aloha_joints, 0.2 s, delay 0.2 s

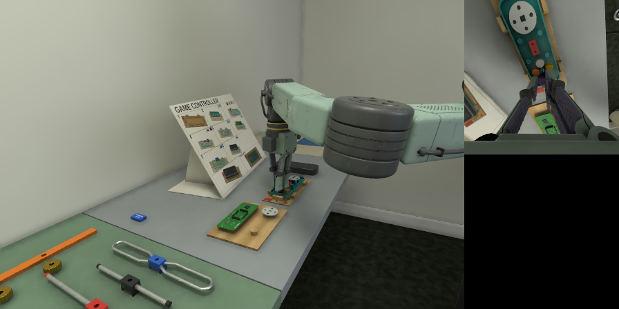R joints -37 93 83 116 84 95 55, 634 -156 46, 0 0 -100, -71 70 0, 13. Torso joints 615. Base. Camera 657 561 342, 14 -95 -28, -99 -13 -4
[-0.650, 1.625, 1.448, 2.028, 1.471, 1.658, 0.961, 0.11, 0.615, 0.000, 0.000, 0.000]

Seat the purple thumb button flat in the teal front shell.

[-0.655, 1.643, 1.447, 2.050, 1.454, 1.650, 0.689, 0.08, 0.615, 0.000, 0.000, 0.000]
